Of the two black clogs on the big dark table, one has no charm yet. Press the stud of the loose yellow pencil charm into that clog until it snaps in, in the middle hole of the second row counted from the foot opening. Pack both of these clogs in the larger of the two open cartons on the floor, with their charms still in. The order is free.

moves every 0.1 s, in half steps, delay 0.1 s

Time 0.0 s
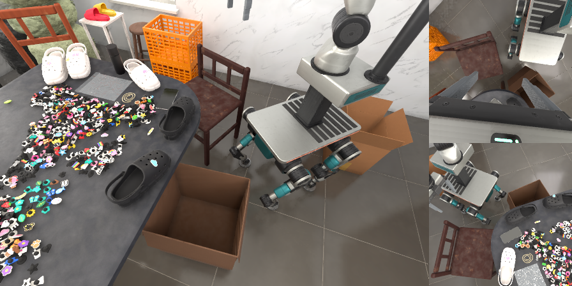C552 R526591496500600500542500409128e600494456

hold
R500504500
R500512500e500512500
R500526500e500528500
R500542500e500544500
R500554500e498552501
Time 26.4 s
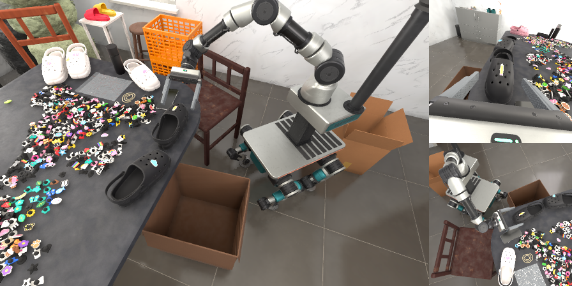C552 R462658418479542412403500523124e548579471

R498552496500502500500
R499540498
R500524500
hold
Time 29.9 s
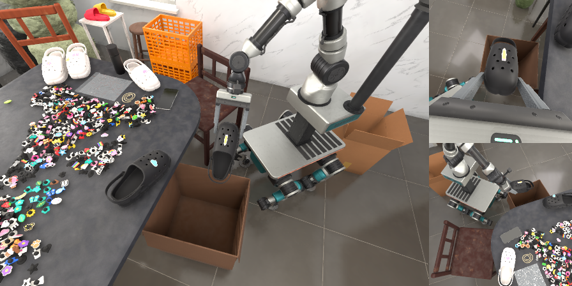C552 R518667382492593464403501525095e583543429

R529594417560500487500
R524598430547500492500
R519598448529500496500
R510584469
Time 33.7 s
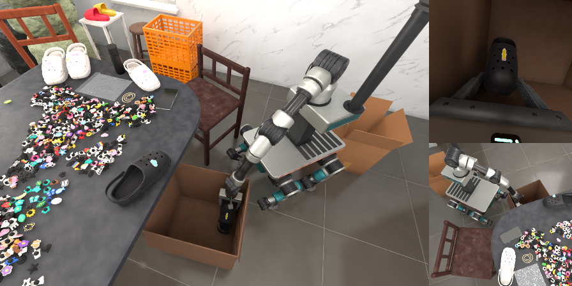C552 R528815368500600500403500524095e566669396

hold
R500500500500500500514
hold
hold
hold
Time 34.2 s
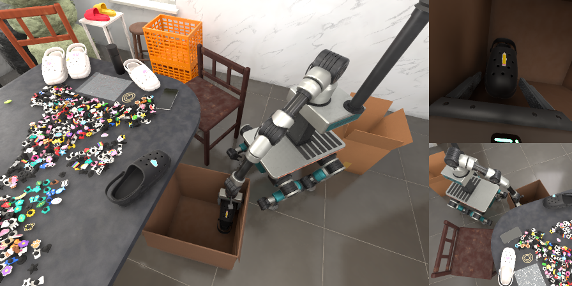C552 R528815368500600500403501524109e566669396

hold
hold
R500498500
R500480500
R499456498
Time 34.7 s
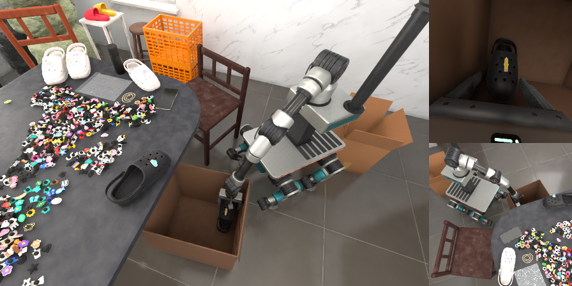C552 R528814368500600500403501525109e566668396

R497424499
R497402499
R500386500
R499374498502500499500
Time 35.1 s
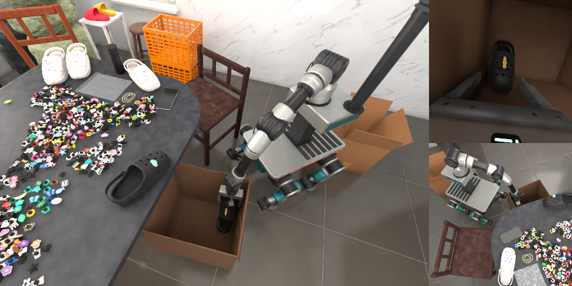C552 R528799368500600499403500524109e559648390

R497362499
R494348496
R493340499
R492336497
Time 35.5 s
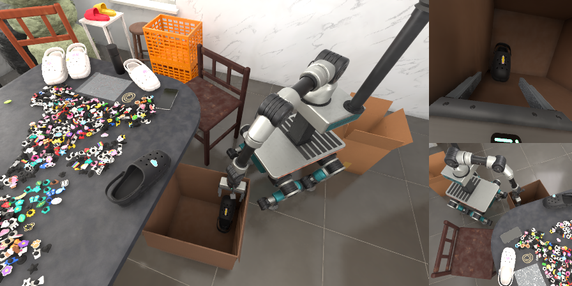C552 R527774367499600499403500524109e557622387

R492336497e511350510
R494336496
R494336496
R492336497
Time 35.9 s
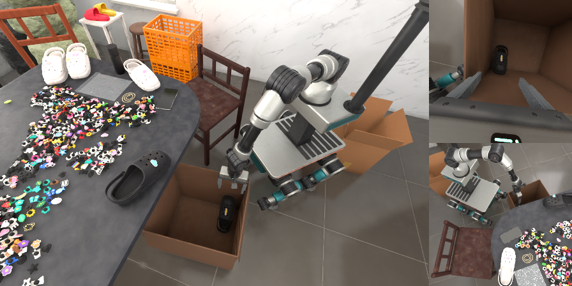C552 R526745367500600499403500525109e560596389

R487336490
R480338485500500500503
R469342470491504504500
R458346455477508508504e527400565
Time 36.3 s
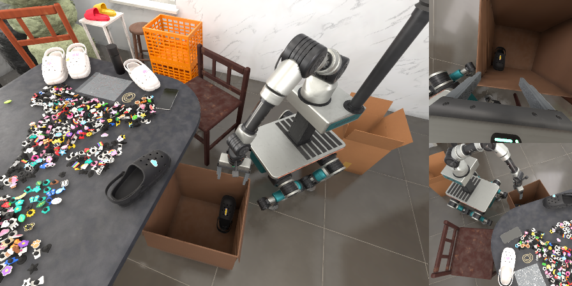C552 R523717365499600498403499525112e568575394

R445350441464510514500
R435356433459512516503
R430358426460512518500
R429360424460512518503
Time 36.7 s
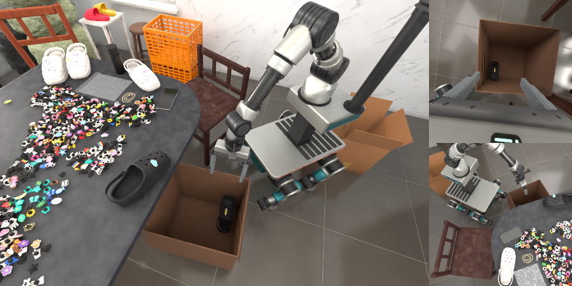C552 R513692354489597477405497532117e571561407

R428358427458512519500
R423358429455512518504
R412360439452514519500
R398366449448514521500
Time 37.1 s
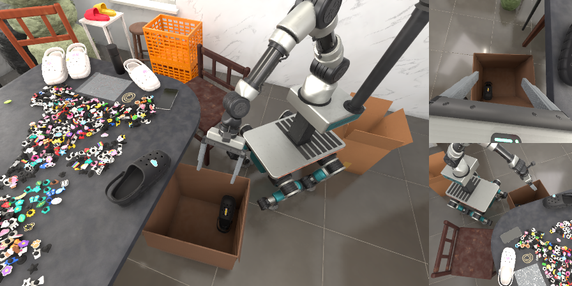C552 R499667342476586455408495540124e572554418

R380384477449514523500
R364404504451514522500e418536631
R354436536454514520500e399568652
R351462559457512517500e390600667
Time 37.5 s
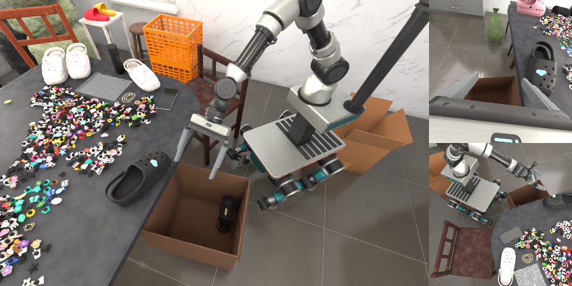C552 R478650340461566436413496549124e561558437

R360480573461510515500
R368490576463510516500
R395494564471508513500
R422498550478508510500
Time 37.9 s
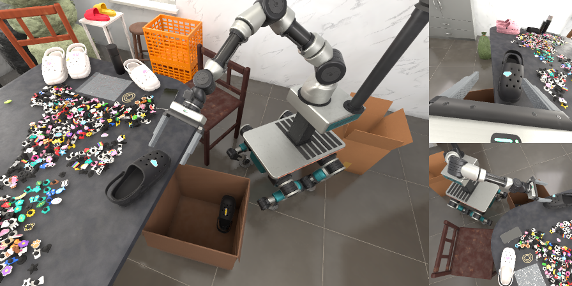C552 R455648353452548427416499554124e546577462

R455498527487504506500
R480502513493502503500
hold
hold
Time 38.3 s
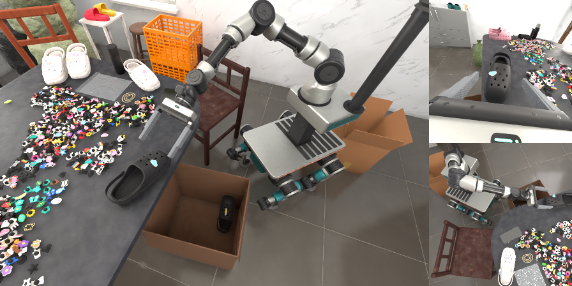C552 R450647357450542425417500556124e544585467

hold
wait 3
R501502497
hold
hold
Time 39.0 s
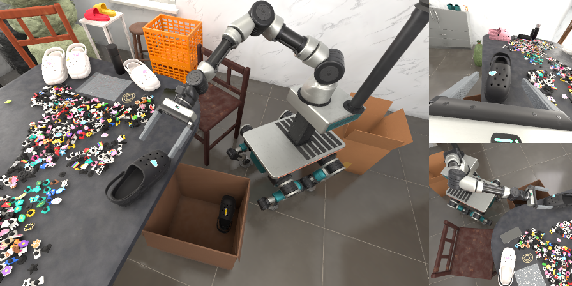C552 R450648356450542425417500556124e543585468

hold
R498518495
R496538491
R495564483
R493576479
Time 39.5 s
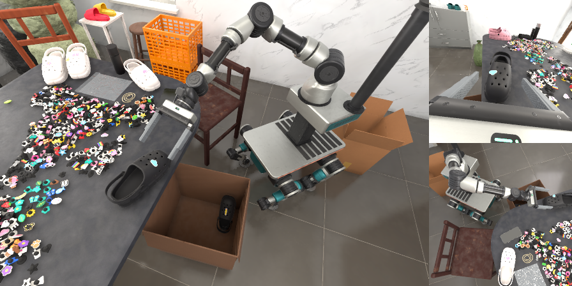C552 R449651355450542425417500556124e541590467

R494576481
R495568485
R498552490
R498540496
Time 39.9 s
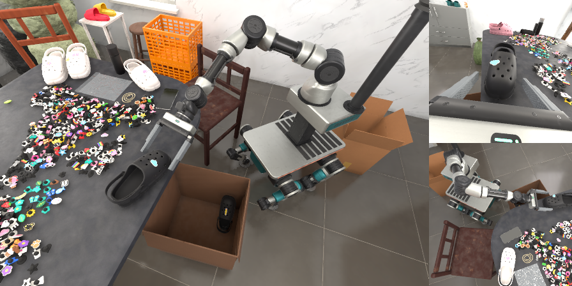C552 R448664352450542425417500556124e538601466

R499524498
hold
hold
hold
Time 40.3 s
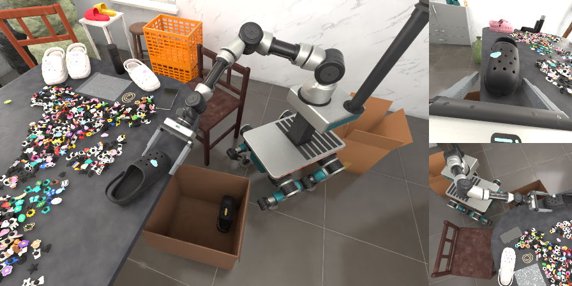C552 R448668352450542425417500556124e537604467

R500500500500502500460
R501500502500500500460
R501500502500500500460
R500500500500500500460
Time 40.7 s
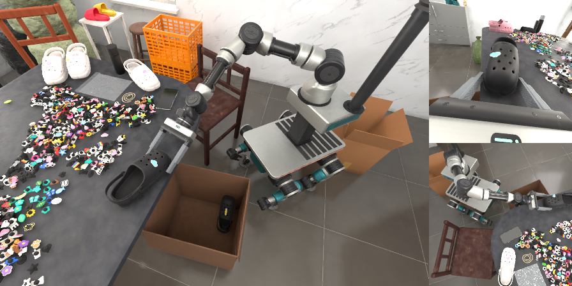C552 R448668352449542425417500556096e537604467

R500500500500500500490
R500500500500500500490
R500500500500500500490
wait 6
R498500501
hold
hold
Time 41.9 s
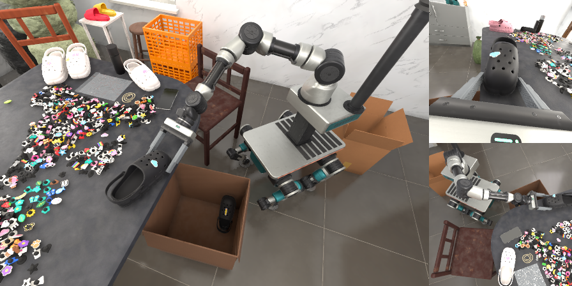C552 R448668352449542425417500556095e537604467

R498478501
R500452500
R504412498
R512392492
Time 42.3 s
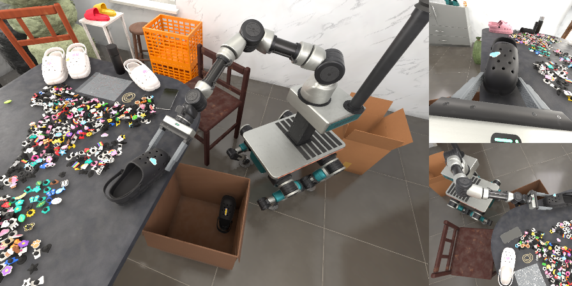C552 R448661352449542425417500556095e539597466

R538390477504498498500
R570408456510498498500
R602440433516496497500
R618470426520498496500
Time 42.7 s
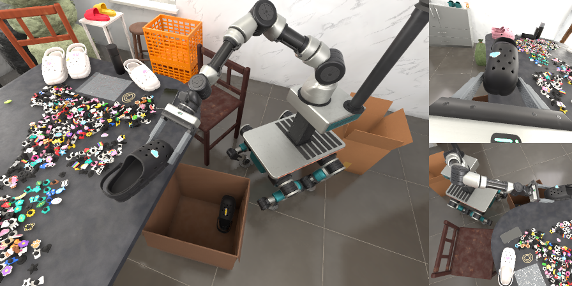C552 R458645346451546427417499555095e546576458

R627496426522496495500
R629512436524496494500
R614532465532494493500
R592546496537492490500e604420369
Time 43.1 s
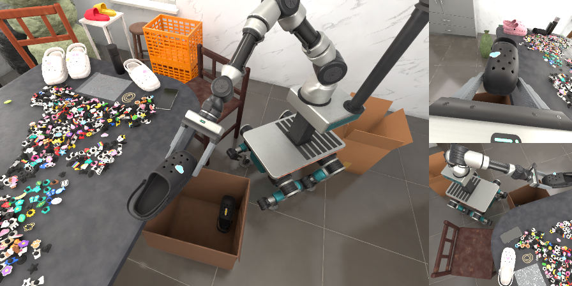C552 R480647334454559433415494553095e558560441

R571554523545492489500e605438368
R551562550552492488500e591464379
R537570569560492487500e571488388
R523582591565490484500e547510398
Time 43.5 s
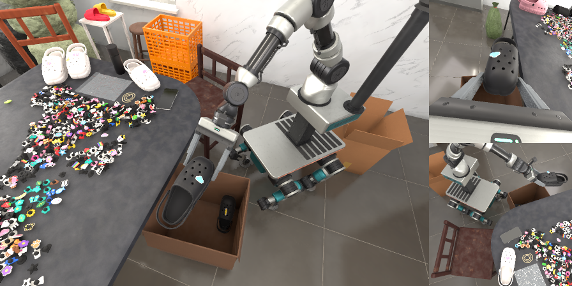C552 R490657340463579451412487545095e574552420

R516594611570490484500e523528409
R511604624573488483500
R508608628580488482500
R506608611570488484500
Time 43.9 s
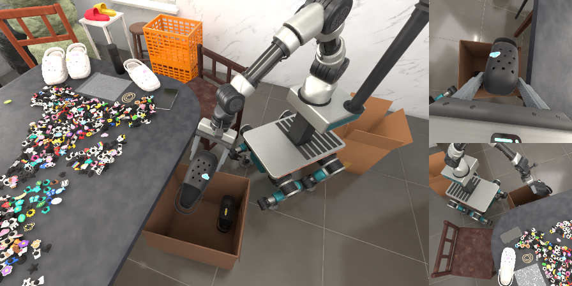C552 R493673360475596486407481531095e576558405

R504608583546492490500
R502596554
R501578528
R500552511
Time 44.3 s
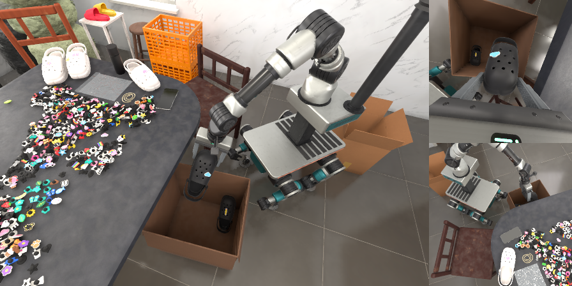C552 R494690371480598505405479524095e572568397

R501528502
R502510499500500500500
hold
hold
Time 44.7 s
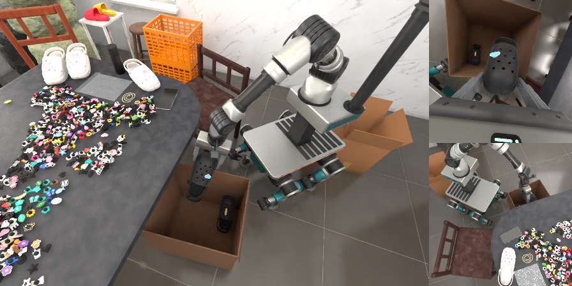C552 R494694371480598505405479524095e571569396

hold
R500522500
R501546502
R502584504
R501608506
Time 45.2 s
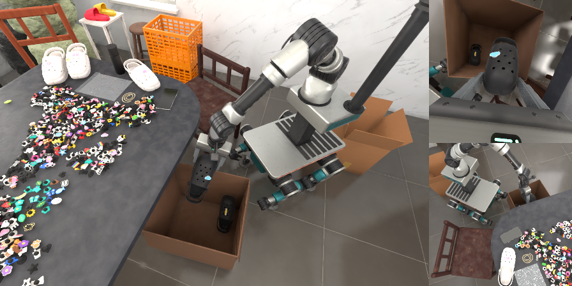C552 R494700371480598505405480524095e569573394

R501630506
R501642508
R503646507
R503648507
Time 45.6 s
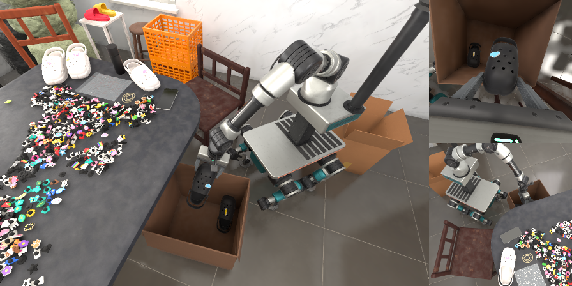C552 R494724373480598505405480524095e562588390

R503648507
R503648507e465622491
R503648507e469626499
R503648507
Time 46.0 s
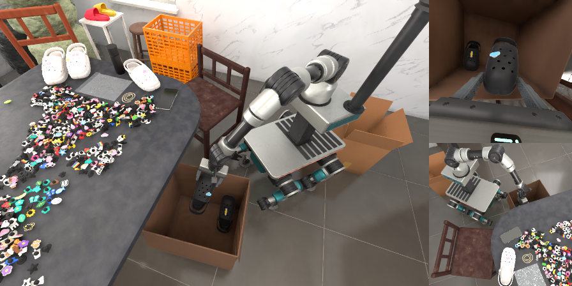C552 R495750374480598505405480524095e557609388

R502650505
R502648505
R501648508
R501644508
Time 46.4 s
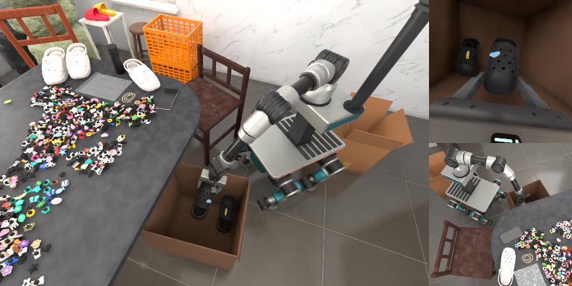C552 R495776375481598505405480524095e555634389

R501632508
R501614506
R500586504
R501562502
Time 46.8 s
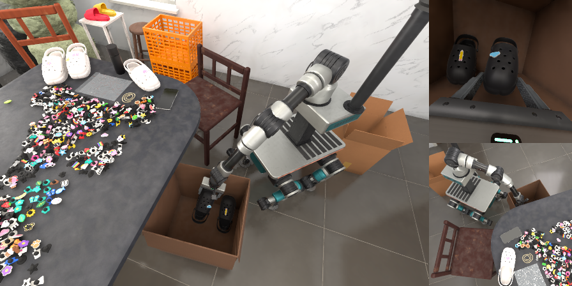C552 R496797376481598505405480524095e559659396

R498544501
R498534501
R500522500
hold
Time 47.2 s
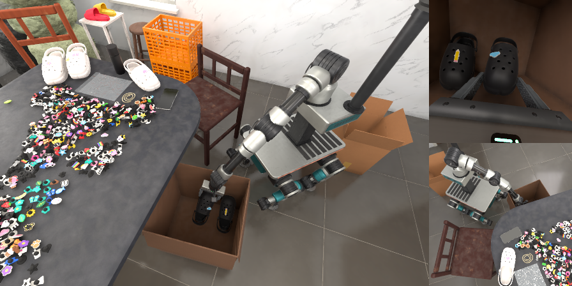C552 R496804376480598505405480524095e562669401

R499502498
hold
hold
R500500500500500500514
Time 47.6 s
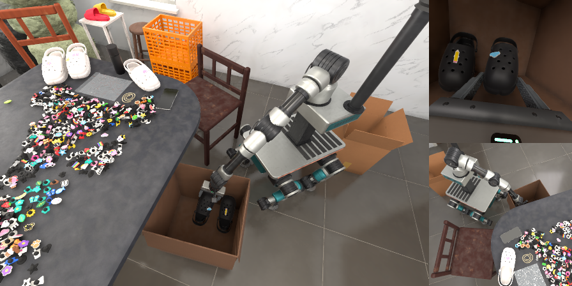C552 R496804376480598505405480524095e562670402

hold
hold
hold
hold
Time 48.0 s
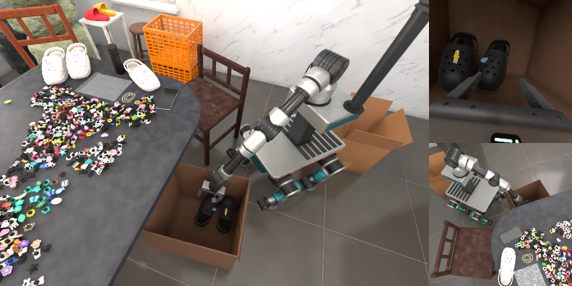C552 R496804376480598505405480524109e562670402

hold
R500496500
R502478499
R507454497
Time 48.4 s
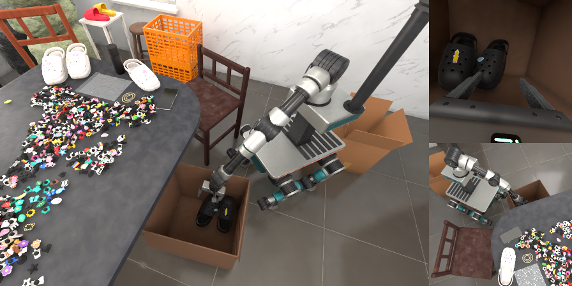C552 R496803376480598505405479524109e562668401

R515426495
R520408496
R519394494
R515386494
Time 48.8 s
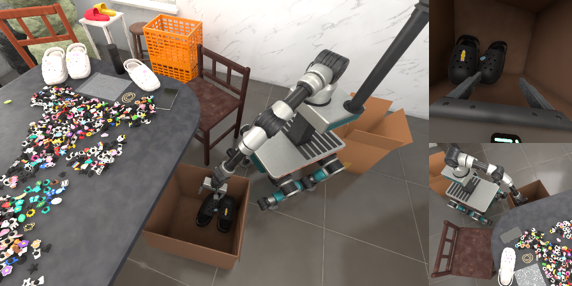C552 R498789375480598504405479524109e558646390

R508372492
R501360493e495358483
R499350492e500356491
R497348493e508358499
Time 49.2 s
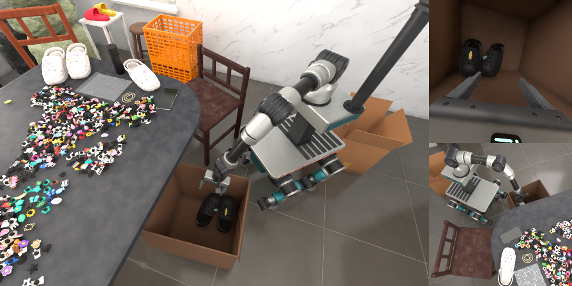C552 R499766374479598504405479524109e557621387

R495346493e515364504
R495348493e523372507
R495358493e526386510
R495374493e527402512
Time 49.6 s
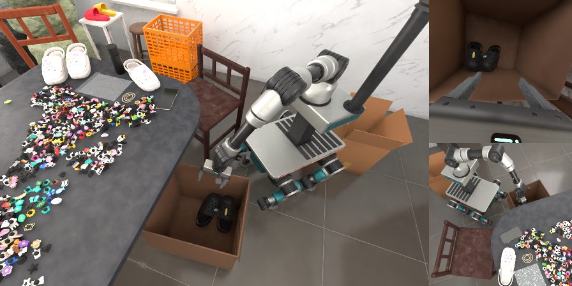C552 R498740373480598504405479524109e560598388

R496402495e523426512
R497430497
R499462498
hold
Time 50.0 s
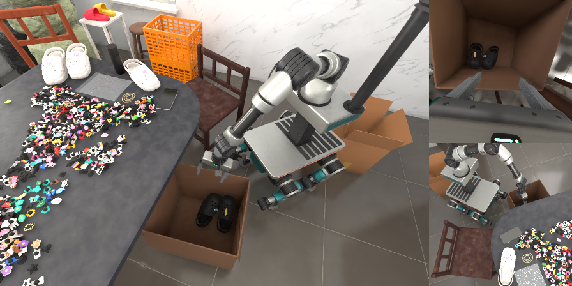C552 R498725372480598505405479524109e564587389

hold
hold
hold
hold
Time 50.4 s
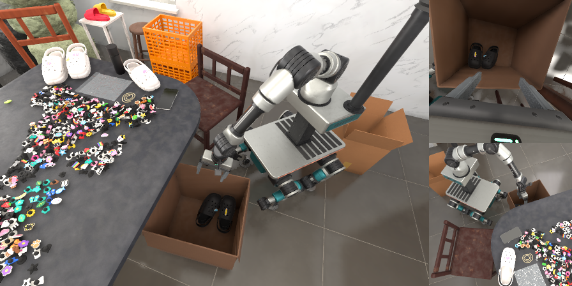C552 R498725372480598505405480524109e564587389

hold
hold
hold
hold
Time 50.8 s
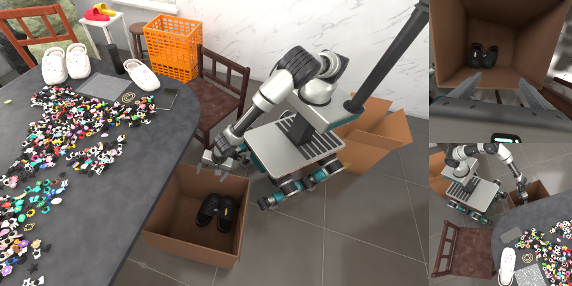C552 R498725372480598505405480524109e564587389

done
